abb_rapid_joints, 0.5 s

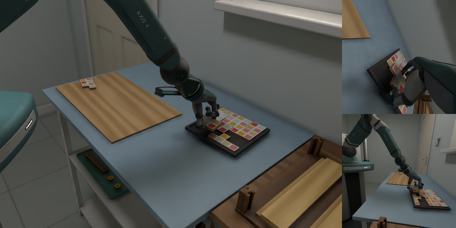R joints -30 44 102 -7 -30, 599 302 44, 26 -20 -94, 60 80 0, 27, tips 17 19 107, 16 77 108, 7 45 62. Torso joints 594. Base. Camera 505 -426 518, -3 86 -52, 100 5 2
MoveAbsJ [-29.6,43.6,102.1,-6.8,-29.9], vmax, fine, tool0;
g_MoveTo 27.3;
Set_thumb [17.0,18.6,106.9];
Set_index [16.4,76.9,107.9];
Set_middle [6.6,44.9,62.4];
Set_torso [594.3];
Set_base [0.0,0.0,0.0];

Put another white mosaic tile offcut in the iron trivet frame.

MoveAbsJ [-23.4,51.4,89.1,-1.7,-30.3], vmax, fine, tool0;
g_MoveTo 12.0;
Set_thumb [16.8,28.8,104.1];
Set_index [18.0,65.7,104.3];
Set_middle [6.6,44.9,62.3];
Set_base [-0.3,0.0,0.0];
